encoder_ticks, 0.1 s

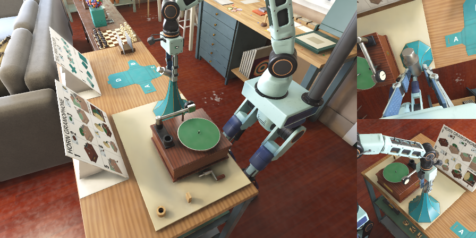R joints 47 19 19 102 -7 61 -25, 424 -238 241, -1 0 -100, 0 -100 0, 41. Torso joints 340. Base. Camera 767 506 794, -32 -62 -72, -90 44 1
2579,2260,2264,3212,1966,2739,1761,41,340,0,0,2048

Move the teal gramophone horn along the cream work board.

2579,2260,2265,3212,1966,2740,1761,7,340,0,0,2048
